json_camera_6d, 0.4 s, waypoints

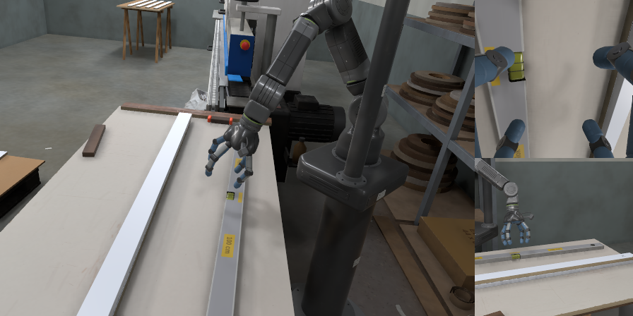R -36 34 1069, -45 79 42, -62 -61 49, 101, tips 0 -59 146, 58 0 147, 0 58 146, -58 0 147. Camera 610, 9 -89 -44
{"arm": {"position": [-0.036, 0.034, 1.069], "rotation": [-0.643, 0.041, -0.765, -0.620, -0.614, 0.489], "gripper": 0.101, "thumb": [0.000, -0.059, 0.146], "index": [0.058, 0.000, 0.147], "middle": [0.000, 0.058, 0.146], "ring": [-0.058, 0.000, 0.147]}}

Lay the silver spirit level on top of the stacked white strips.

{"arm": {"position": [-0.017, 0.042, 1.068], "rotation": [-0.649, 0.050, -0.759, -0.625, -0.603, 0.495], "gripper": 0.101, "thumb": [0.000, -0.059, 0.146], "index": [0.059, 0.000, 0.147], "middle": [0.000, 0.058, 0.146], "ring": [-0.058, 0.000, 0.146]}}
